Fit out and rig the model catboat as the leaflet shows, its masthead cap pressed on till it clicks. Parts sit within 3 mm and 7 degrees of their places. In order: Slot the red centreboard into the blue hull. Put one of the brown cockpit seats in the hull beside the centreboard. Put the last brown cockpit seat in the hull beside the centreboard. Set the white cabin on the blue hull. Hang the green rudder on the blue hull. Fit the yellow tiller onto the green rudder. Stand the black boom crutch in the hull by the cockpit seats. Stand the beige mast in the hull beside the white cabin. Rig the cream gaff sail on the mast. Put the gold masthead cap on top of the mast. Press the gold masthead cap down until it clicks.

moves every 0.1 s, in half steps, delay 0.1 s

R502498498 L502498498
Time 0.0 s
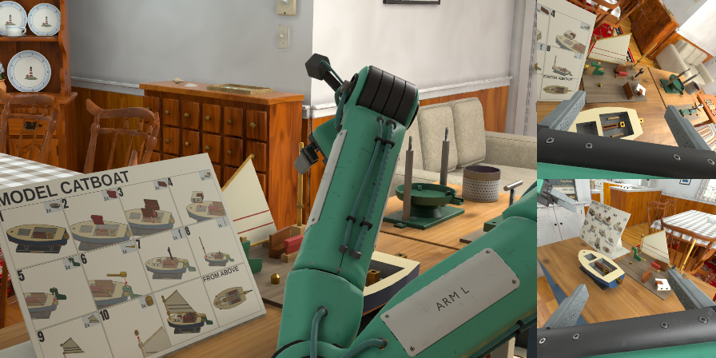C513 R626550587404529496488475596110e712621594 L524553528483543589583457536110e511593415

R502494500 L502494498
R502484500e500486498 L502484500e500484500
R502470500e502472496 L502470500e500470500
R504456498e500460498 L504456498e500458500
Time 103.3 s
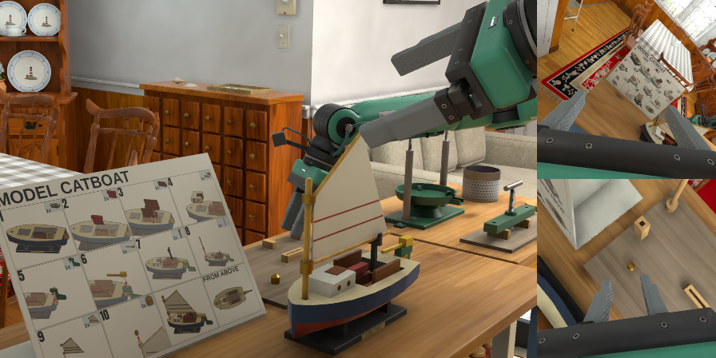C513 R510608593463592486466501594039e620547630 L525522420426543551533457584110e595561331

R488548501
R494524496
R500506498
hold
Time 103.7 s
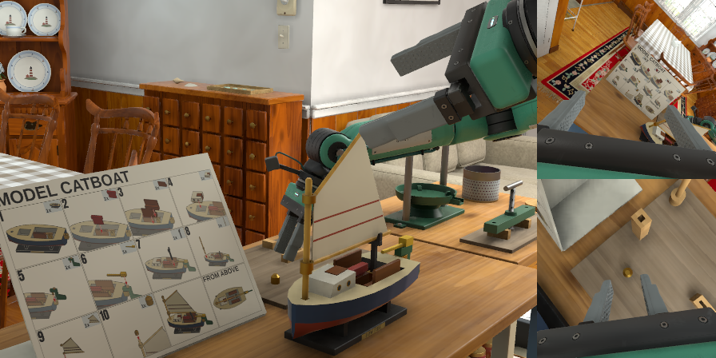C513 R508617593463592486466501594039e617552627 L525522420426543551533457584110e595561331

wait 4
R500496498
hold
hold
hold
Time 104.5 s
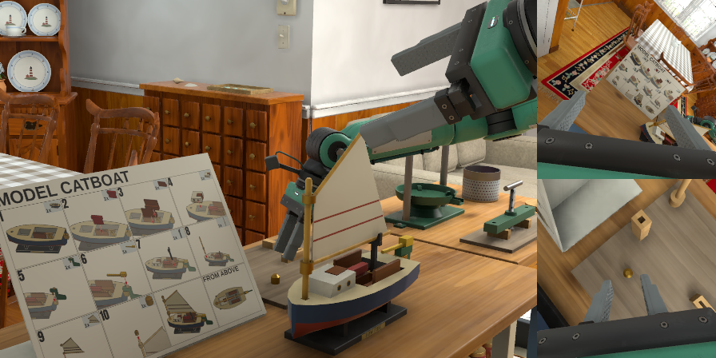C513 R508617593463592486466501594039e617552627 L525522420426543551533457584110e595562331

R494524498502502500500
R486548497
R486554495
R488542497
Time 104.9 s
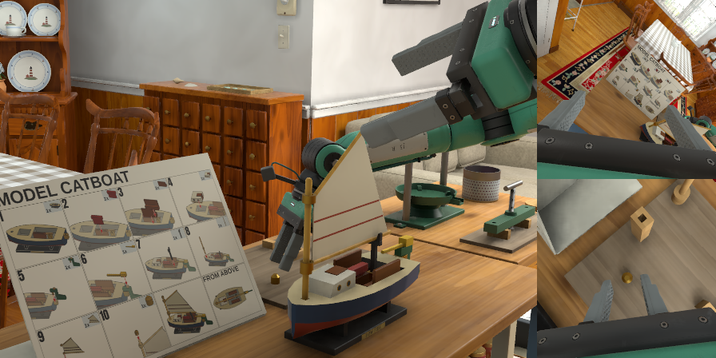C513 R506624592463592487467500594039e615555625 L525522420426543551533457584110e595561331

R494526496
R498512498
hold
hold
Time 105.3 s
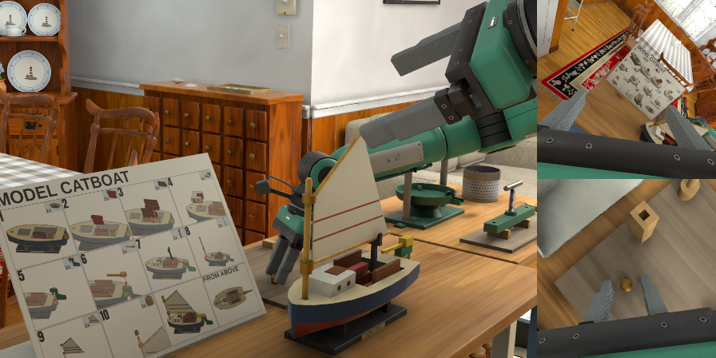C513 R504629592463592487467500594039e612558623 L525522420426543551533457584110e595561331

R502498500500500500461
hold
hold
hold
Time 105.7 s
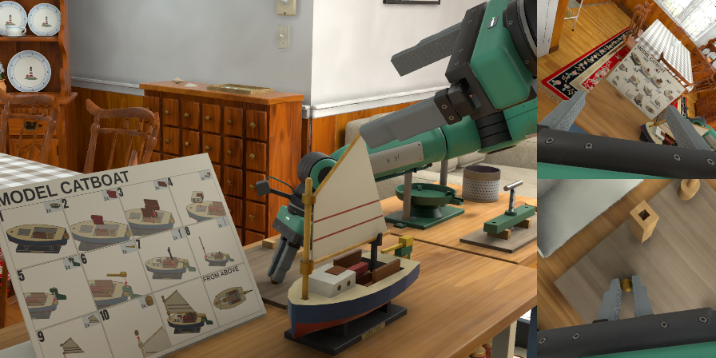C513 R504629592463592487467500594016e612558623 L525522420426543551533457584110e595562331

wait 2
R502480496
R499458490
R494436476e486474505
R489424457
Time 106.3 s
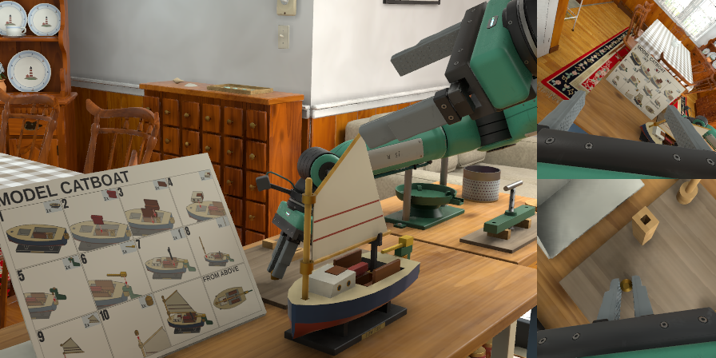C513 R504625591463592487467500594016e612556624 L524522420426543551533457584110e595562331

R486418441
R487414431
R493414428
R499414428
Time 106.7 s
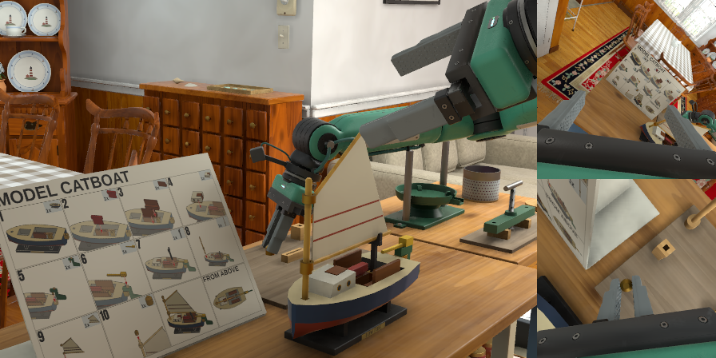C513 R501606578463592487467500594016e606550623 L524522420426543551533457584110e595561331

R502416426
R506416425
R512418425
R518418424
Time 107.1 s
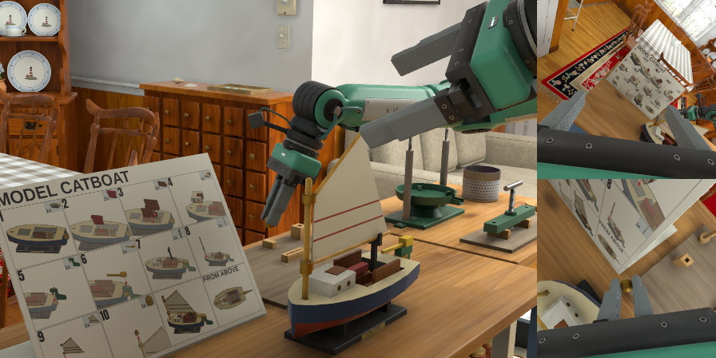C513 R501589562463592487467500594016e598546620 L525522420426543551533457584110e595561331

R523418426
R529420426
R535422427500498500500
R539424429
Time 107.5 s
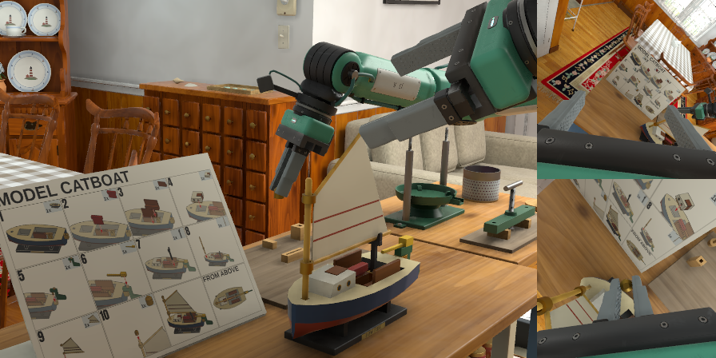C513 R506572547463592487467500594016e591541616 L524522420426543551533457584110e595561331

R545428430
R549436436
R548452444e475476484
R543472457
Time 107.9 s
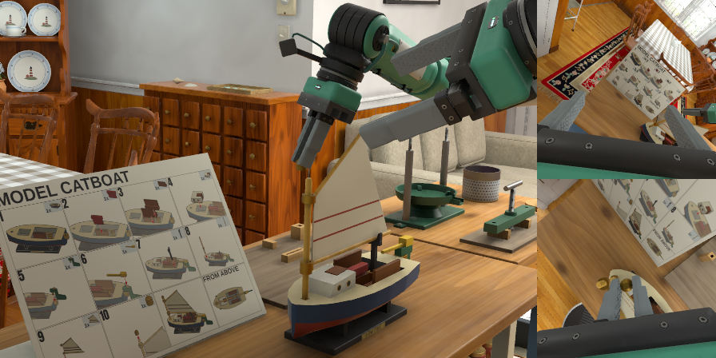C513 R513560534462592487467500594016e586537613 L524522420426543551533457584110e595561331

R530498474
R517514489
R508514497
hold
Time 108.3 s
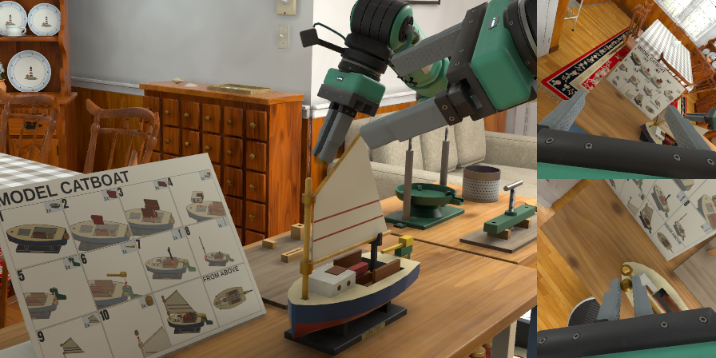C513 R520558527463592487467500594016e584536611 L524522420426543551533457584110e595562331

hold
R504498502
R502498502
R492502499
R481506493
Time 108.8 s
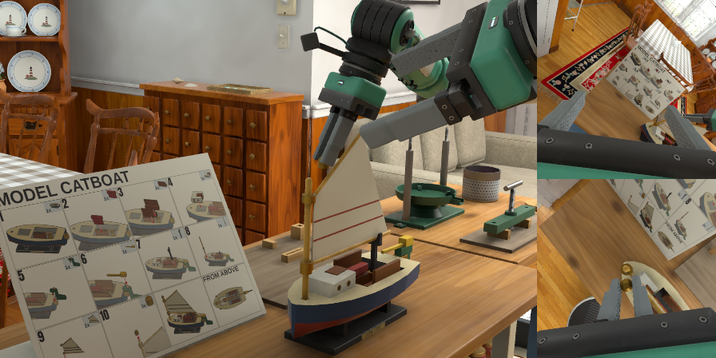C513 R519559527463592487467500594016e584537611 L525522420426543551533457584110e595562331

R477508492
R479506492498500502500
R488506495
R498508498
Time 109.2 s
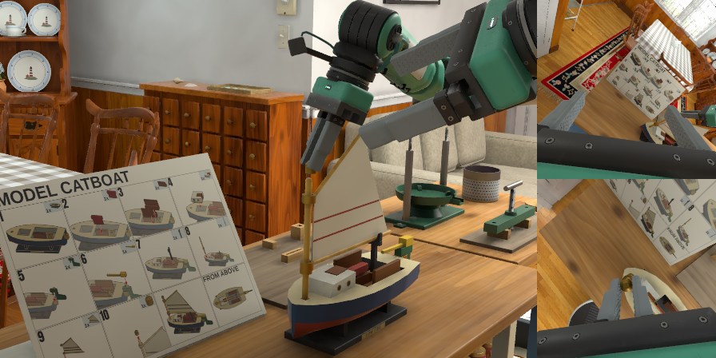C513 R514560525462592486467500594016e582537609 L524522420426543551533457584110e595561331

R502514502
R504516502
R504510502
R502502502
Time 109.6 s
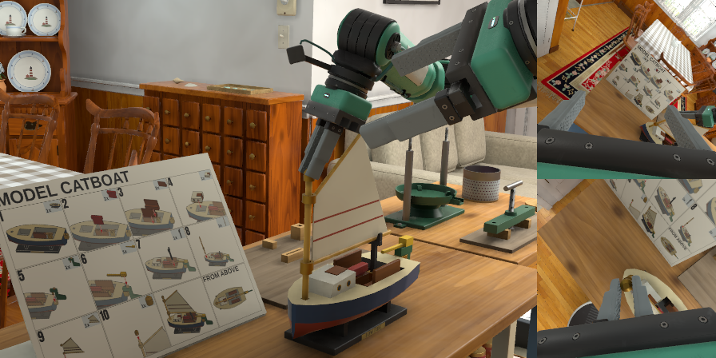C513 R514563525462592486467500594016e582539609 L525522420426543551533457584110e595562331

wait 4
R504498502
hold
hold
hold
R504504504
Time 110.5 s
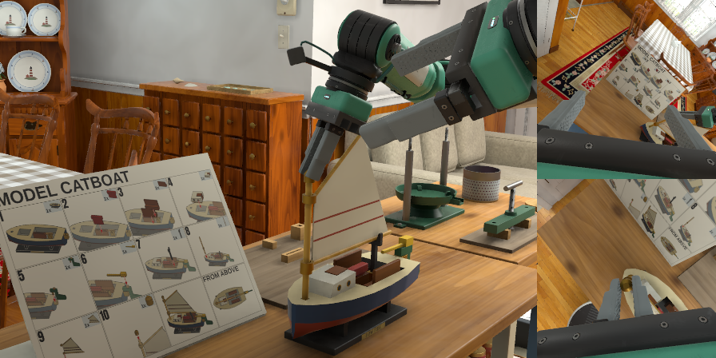C513 R515564525462592486467500594016e582539609 L524522420426543551533457584110e595562331

R504508504500500500515
R504506502
hold
hold
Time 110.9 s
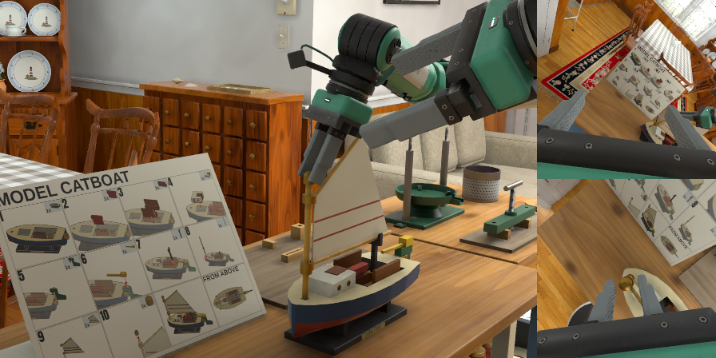C513 R515565526462592486467500594031e583540609 L525522420426543551533457584110e595562331

R502494502
R502476502
R502458502502500498469
R502464502505500486500
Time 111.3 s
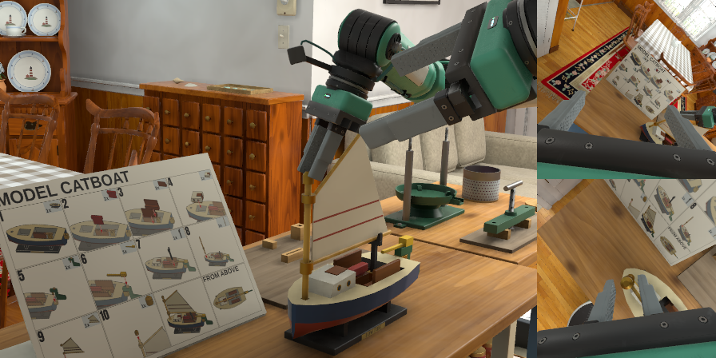C513 R515561526463592487467500594026e581538609 L524522420426543551533457584110e595562331

R504486502510500473500
R504498500513500465500
R504502500513500465500
R504502502513500465500e465466464
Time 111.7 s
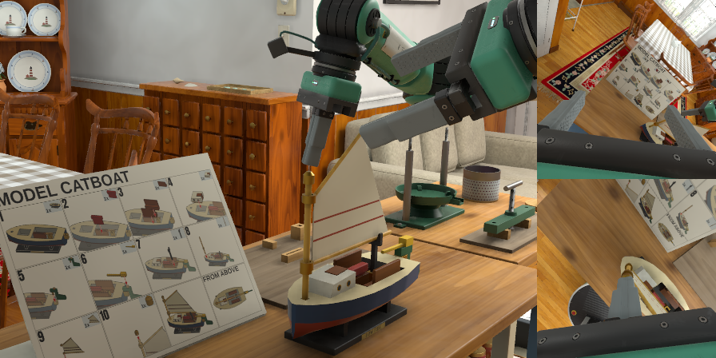C513 R515559526484599495467500594000e574533602 L524522420426543551533457584110e595561331

R506504504512500467500e472454472
R506504504506502479500
R504508502e496482496
R504512502500500498500e500484502
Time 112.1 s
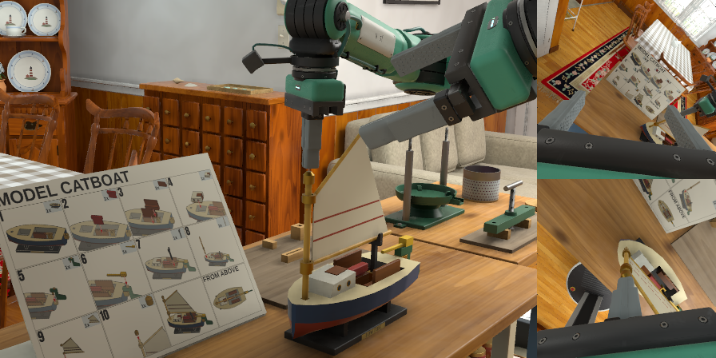C513 R515561526500600500467500594000e570526598 L524522420426543551533457584110e595561331

R502510504e500482502
R502506502
hold
hold
